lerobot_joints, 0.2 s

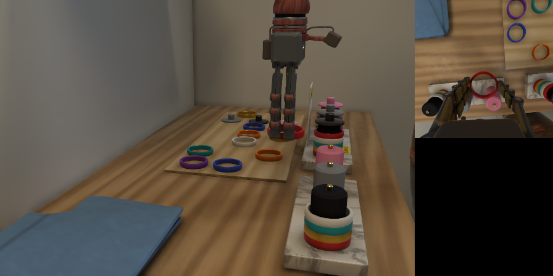R joints -23 12 36 98 -1 34 32, 502 194 165, 0 -1 -100, -15 -99 1, 71. Torso joints 314. Base. Camera 505 1030 372, 17 -95 -27, -98 -18 -1
{"j1.pos": -22.5, "j2.pos": 11.9, "j3.pos": 35.6, "j4.pos": 98.5, "j5.pos": -0.7, "j6.pos": 33.9, "j7.pos": 31.8, "grip.pos": 54, "t1.pos": 313.7, "forward.pos": 0.0, "left.pos": 0.0, "turn_left.pos": 0.0}

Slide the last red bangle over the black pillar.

{"j1.pos": -29.3, "j2.pos": 13.5, "j3.pos": 35.0, "j4.pos": 96.5, "j5.pos": 0.3, "j6.pos": 34.7, "j7.pos": 37.0, "grip.pos": 48, "t1.pos": 313.7, "forward.pos": 0.1, "left.pos": -0.1, "turn_left.pos": 0.0}
